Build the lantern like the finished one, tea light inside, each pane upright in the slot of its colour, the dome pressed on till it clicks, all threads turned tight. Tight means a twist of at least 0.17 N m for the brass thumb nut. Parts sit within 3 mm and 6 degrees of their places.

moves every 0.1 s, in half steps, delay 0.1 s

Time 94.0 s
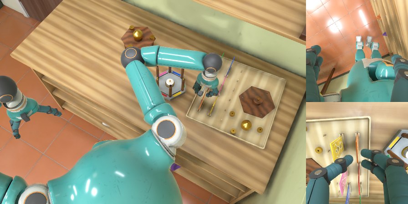C563 R549776401500600500410500544014t500484645i512515646m488515647e475723410 L396719344500600499588501547126t500575645i512426647m488426647e337686305

R498510501
R498520501
R500530500
R500538500
R500532500500498500500
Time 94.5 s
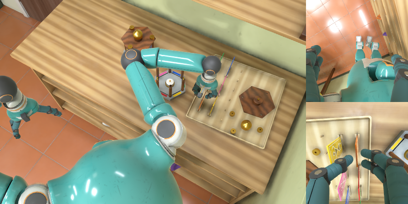C563 R549783401500600500410500544013t500484645i512515646m488515647e475727410 L396719344500600499588501547126t500575645i512426647m488426647e337686305

R500522500
R500512500
hold
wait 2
Rt500504500i500496500m500495500
hold
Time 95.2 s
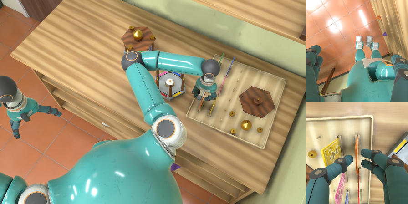C563 R549785401500600500410500544012t500485645i512514646m488515647e475729410 L396719344500600499588501547126t500575645i512426647m488426647e337686305

Rt500504500i500495500m500495500
Rt500504500i500495500m500495500
Rt500504500i500495500m500495500
Rt500504500i500495500m500495500
Rt500499500i500498500m500498500
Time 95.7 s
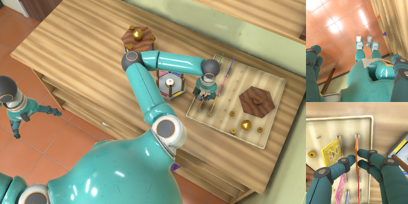C563 R549785401500600500410500544001t500490646i512508647m488508647e475729410 L396719344500600499588501547126t500575645i512426647m488426647e337686305

Rt500508496i500494497m500494497
Rt500517491i500488494m500488494
Rt500523487i500484491m500483491
R500486500t500521488i500485492m500484492
R500460500t500521488i500484492
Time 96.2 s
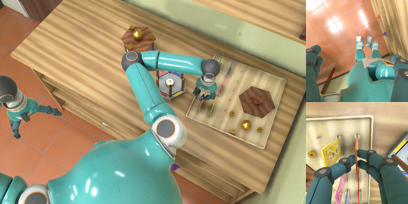C563 R549783401500600500410500544000t500492644i512506646m488506646e475728410 L396719344500600499588501547126t500575645i512426647m488426647e337686305

R490436506500498500500
R474422515501492502500
R451414526499486503500
R433410536499482503500
R423410542499480503500e434424446
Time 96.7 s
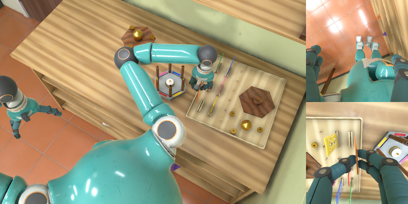C563 R539763406499600500406499535000t500492644i512506646m488506646e466716405 L396719344500600499588501547126t500575645i512426647m488426647e337686305

R422412545502480503500e440416440
R429426541502482503500e451432443
R437452534499486503500e462450450
R433474539499486503500e462472455
R414490550501484502500e456502456
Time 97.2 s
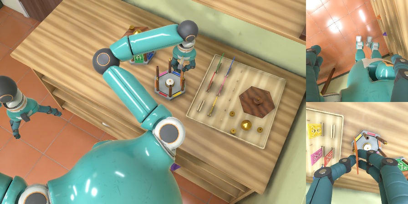C563 R518746418497600500402497518000t500492644i512506646m488506646e452700390 L396719344500600499588501547126t500575645i512426647m488426647e337686305

R397494558502482503500e456494449
R392496561500482504500e466488453
R407504552500484504500
R428516539500486504500
R455542526501490502500
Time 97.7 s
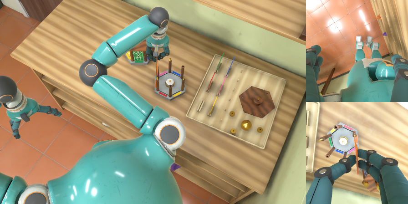C563 R495747430495600500400495504000t500492644i512506646m488506646e444701380 L396719344500600499588501547126t500575645i512426647m488426647e337685305

R478572513501494502500t500520489m500483491
R493600504
R500618500
R502612499e493556504
R502586499
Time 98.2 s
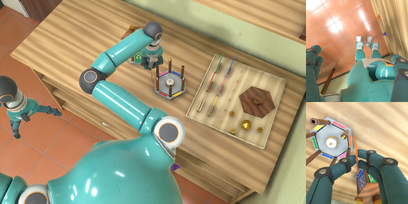C563 R491775432494600500400494501000t500492644i512506646m488506646e441716381 L396719344500600499588501547126t500575645i512426647m488426647e337686305

R501550497
R501520497
R500504500
hold
hold
R503498501
